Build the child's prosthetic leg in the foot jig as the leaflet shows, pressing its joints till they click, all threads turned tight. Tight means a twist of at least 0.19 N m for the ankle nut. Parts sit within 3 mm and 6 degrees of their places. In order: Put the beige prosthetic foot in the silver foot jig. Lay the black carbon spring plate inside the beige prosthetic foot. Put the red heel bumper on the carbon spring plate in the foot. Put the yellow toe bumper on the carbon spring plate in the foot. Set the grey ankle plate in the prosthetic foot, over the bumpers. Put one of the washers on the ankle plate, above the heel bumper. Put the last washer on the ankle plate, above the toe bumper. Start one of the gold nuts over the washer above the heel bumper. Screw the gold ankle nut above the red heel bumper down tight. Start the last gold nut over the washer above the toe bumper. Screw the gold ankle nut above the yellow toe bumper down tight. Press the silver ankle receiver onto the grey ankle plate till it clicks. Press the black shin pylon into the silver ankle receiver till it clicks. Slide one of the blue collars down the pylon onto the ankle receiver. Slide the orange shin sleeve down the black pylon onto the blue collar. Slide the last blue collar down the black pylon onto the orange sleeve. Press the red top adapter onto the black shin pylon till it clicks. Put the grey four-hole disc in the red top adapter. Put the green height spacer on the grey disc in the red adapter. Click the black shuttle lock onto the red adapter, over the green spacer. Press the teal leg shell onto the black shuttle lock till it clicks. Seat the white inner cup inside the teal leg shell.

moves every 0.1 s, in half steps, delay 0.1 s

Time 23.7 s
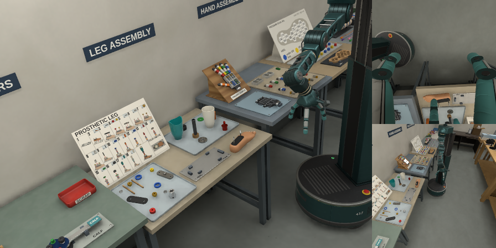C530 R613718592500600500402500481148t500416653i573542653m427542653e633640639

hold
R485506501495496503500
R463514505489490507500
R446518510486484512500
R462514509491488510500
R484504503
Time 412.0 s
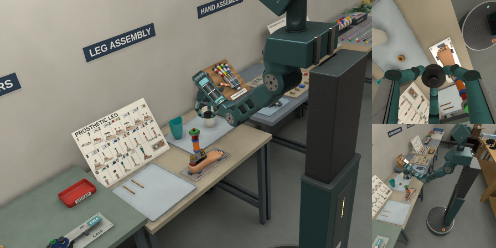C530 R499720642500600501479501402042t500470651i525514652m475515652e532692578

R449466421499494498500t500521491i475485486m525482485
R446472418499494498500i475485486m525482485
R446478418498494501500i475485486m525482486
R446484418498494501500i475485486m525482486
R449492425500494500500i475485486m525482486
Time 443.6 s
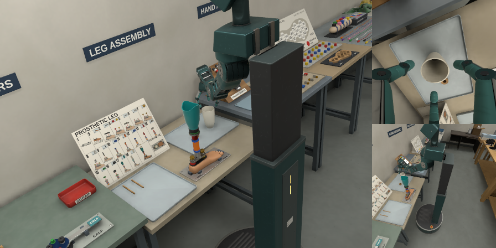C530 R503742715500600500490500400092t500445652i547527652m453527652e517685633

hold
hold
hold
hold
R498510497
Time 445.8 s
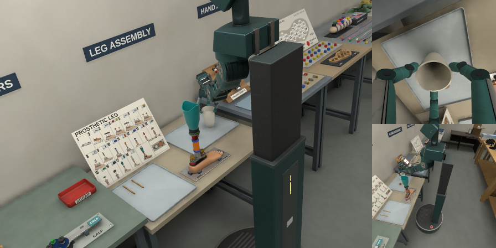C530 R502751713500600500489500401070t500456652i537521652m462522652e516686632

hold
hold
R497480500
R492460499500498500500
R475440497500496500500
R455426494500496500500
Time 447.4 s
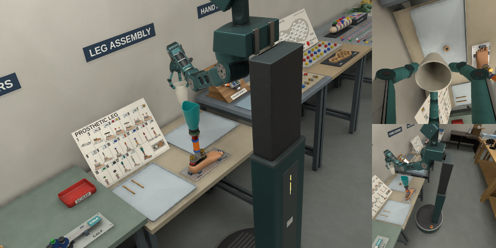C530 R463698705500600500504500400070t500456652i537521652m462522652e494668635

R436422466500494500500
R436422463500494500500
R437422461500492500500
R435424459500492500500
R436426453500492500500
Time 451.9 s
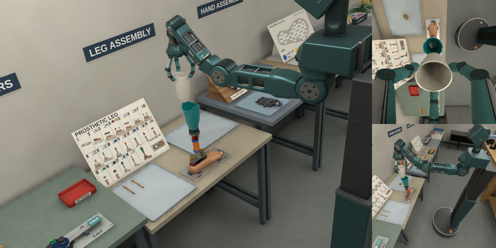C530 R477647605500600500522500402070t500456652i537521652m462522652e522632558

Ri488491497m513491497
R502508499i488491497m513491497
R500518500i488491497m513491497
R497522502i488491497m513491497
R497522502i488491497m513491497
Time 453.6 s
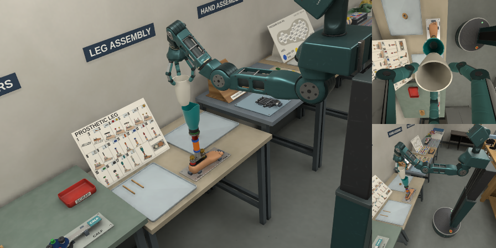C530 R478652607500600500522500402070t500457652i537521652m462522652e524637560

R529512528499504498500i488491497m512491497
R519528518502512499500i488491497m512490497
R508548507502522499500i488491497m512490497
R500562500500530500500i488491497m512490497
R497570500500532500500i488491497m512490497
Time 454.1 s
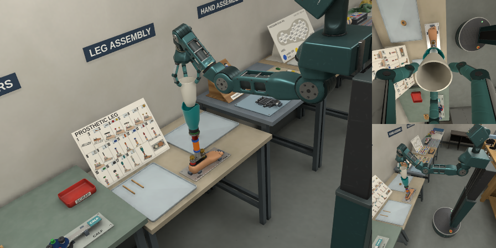C530 R483661611500600500510500400070t500457652i537521652m462522652e526645561

R498570501500526500500i488491497m512490497
R501564502500518500500i488491497m512490497
R503558500500510500500i488491497m512490497
R502550499i488491497m512490497
R499538498i488491497m512490497
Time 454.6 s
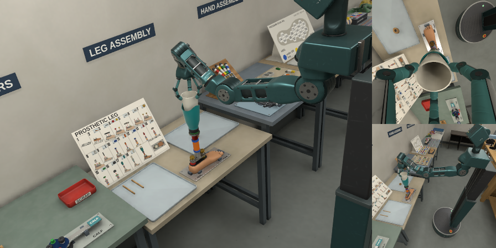C530 R483679612500600500491500400070t500457652i537521652m462522652e527655559

R499524498i488491497m512490497
R500516500i488491497m512490497
R500512500i488491497m512490497
Ri488491497m512490497
Ri488491497m512490497
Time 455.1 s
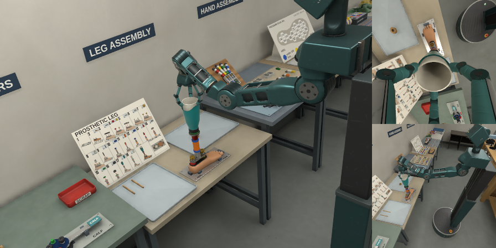C530 R483684611500600500492500400070t500457652i537521652m462522652e527658558

R500502500i488491497m512490497
Ri488491497m512490497
Ri488491497m512490497
R501490502i488491497m512490497
R501478502i488491497m512490497
R500468500i488490497m512490497
R500466500i488490497m512490497
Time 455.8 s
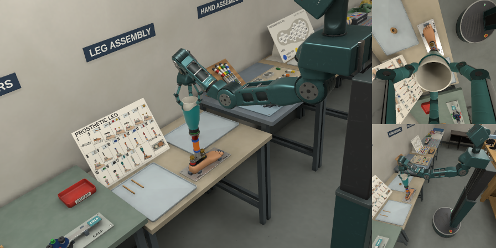C530 R483681612500600500492500400070t500457652i537521652m462522652e527655559

R500476500500490500500i488490497m512490497
R500490500500480500500i488490497m512490497
R500498500500472500500i488490497m512490497
R500498500500468500500i488490497m512490497
R500498500500466500500i488490497m512490497
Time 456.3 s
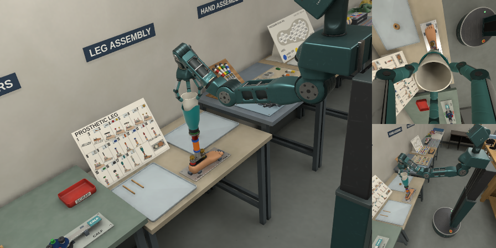C530 R483677611500600500508500400070t500457652i537521652m462522652e528656560

R501498502500466500500i488490497m512490497
R501500502500472500500i488490497m512490497
R502504499500480500500i488490497m512490497
R500516497500490500500i488490497m512490497
R500528500i488490497m512490497
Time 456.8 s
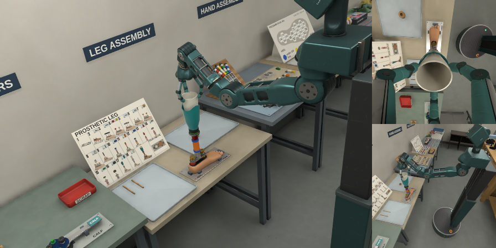C530 R483678612501600500533500406070t500457652i537521652m462522652e530659560

R498528501i488490497m512490497
R500522500i488490497m512490497
R500514500i488490497m512490497
R502514499i488490497m512490497
R500510500i488490497m512490497
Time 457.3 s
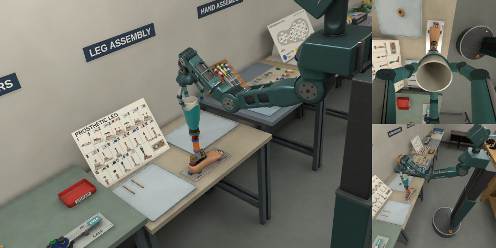C530 R483683612500600500533500406070t500457652i537521652m462522652e531663560

Rt500509499i488490497m512490497
Ri488490497m512490497
Ri488490497m512490497
Ri488490497m512490497
R500496500i488490497m512490497
R500482500i488490497m512490497
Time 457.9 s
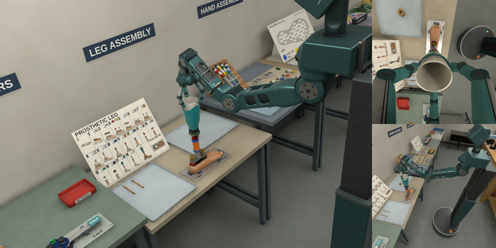C530 R483683611500600500533500406070t500456652i537521652m462522652e531662560

R500470500t500510498i488490496m512490496
R500466500500502500500i488490496m512490496
R502476499500512500500i488490496m512490496
R502490499500522500500i488490497m512489497
R500498500500526500500i488490497m512489497
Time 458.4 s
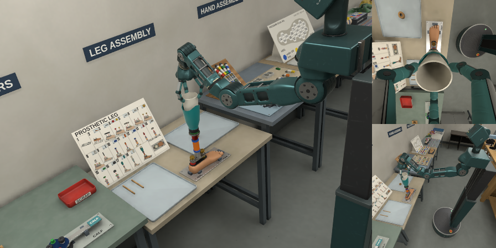C530 R483677611500600500525500403070t500456652i537521652m462522652e529658560

R498502501500524500500i488490497m512489497
R500514500500514500500i488490497m512489497
R500526500500506500500i488490497m512489497
R500528500i488490497m512489497
R500522500i488490497m512489497
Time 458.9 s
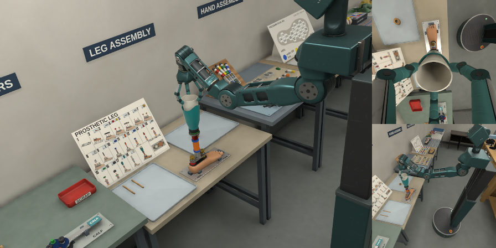C530 R483682612500600500513500401070t500456652i537521652m462522652e529659559

R500516500i488490497m512489497
R500514500i488490497m512489497
Ri488490497m512489497
Ri488490497m512489497
Ri488490497m512489497
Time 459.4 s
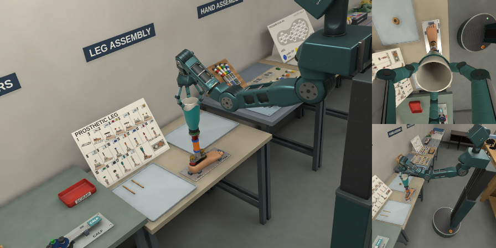C530 R483684612500600500513500401070t500457652i537521652m462522652e529661559

Ri488490497m512489497
R500502500i488490497m512489497
R500492500i488490497m512489497
R500480500i488490497m512489497
R500468500i488490497m512489497
R502466499i488490497m512489497
R500474500500508500500i488490497m512489497
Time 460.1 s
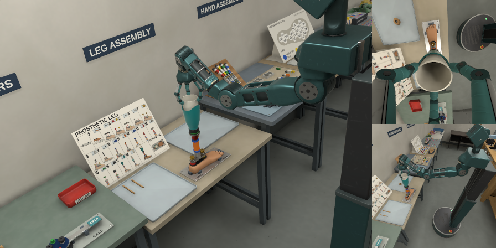C530 R483678611500600500513500401070t500457652i537521652m462522652e528657560

R500488500500516500500i488490497m512489497
R500498500500516500500i488490497m512489497
R500506500500512500500i488490497m511489497
R500518500500508500500i488490497m511489497
R500528500i488490497m511489497
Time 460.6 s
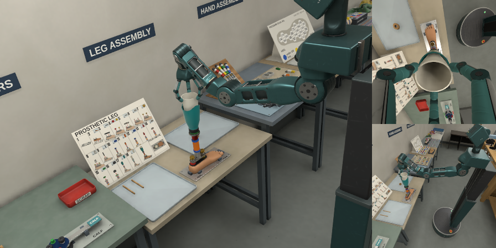C530 R483679612500600500501500400070t500457652i537521652m462522652e527656559

R500526500i488490497m511489497
R500518500i489490497m511489497
R500514500i489490497m511489497
R500512500i489490497m511489497
Ri489490497m511489497
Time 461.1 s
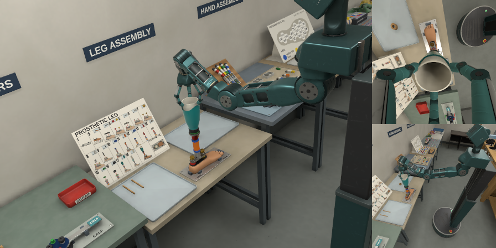C530 R483684612500600500501500400070t500457652i537521652m462522652e528659559

Ri489490497m511489497
Ri489490497m511489497
Ri489490497m511489497
Rt500508499i491492498m509491498
Rt500503499i496497499m504497499
Rt500499500i501500500m499500500
Rt500499500
Rt500498500i501501500m499501500
Rt500498500i502501500m498501500
Rt500495500i505503500m496503500
Rt500495500i505503500m495503500
hold
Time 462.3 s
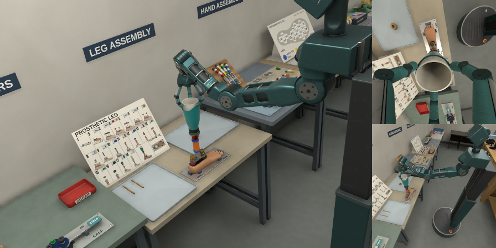C530 R483684612500600500501500400082t500450652i542524652m457525652e528659559

hold
hold
hold
R500486500
R499470498t500497500i503501500m498501500
R497460492t500492500i507504500m493504500
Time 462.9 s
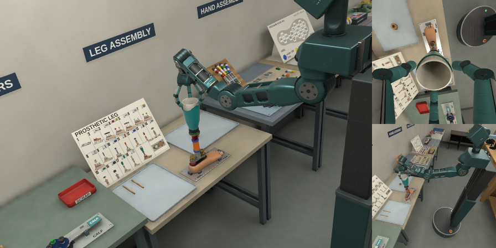C530 R483681612500600500501500400086t500448652i544526652m455526652e528657559

R489462483t500487500i512507500m489506500
R473476462t500484500i515508500m486508500
R460490442t500483500i516509500m485509500
R450488430t500482500i516509500m484509500
R447478425t500486500i513507500m487508500
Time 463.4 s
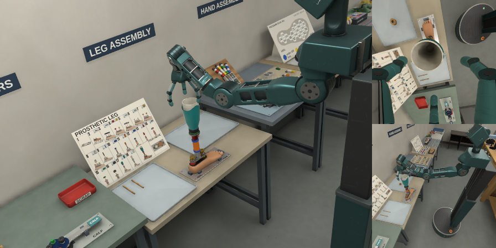C530 R475675600500600500501500400134t500424653i565538652m435537652e522653553

R451474427
R458478436t500497500
R470484455500500500500
R483490475
R493496491
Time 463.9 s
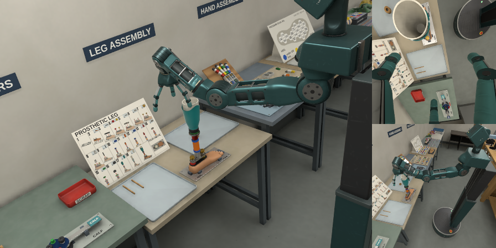C530 R465670585500600500501500400148t500416653i573542652m427542652e516647544

R498500497
R500500500
hold
hold
hold
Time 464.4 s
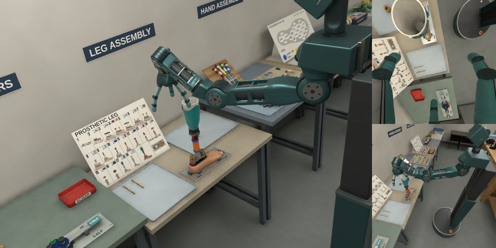C530 R465670585500600500501500400148t500416653i573542652m427542652e515647544

hold
hold
hold
hold
hold
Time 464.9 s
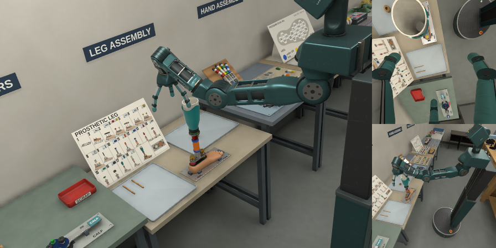C530 R465670585500600500501500400148t500416653i573542652m427542652e515647544

done
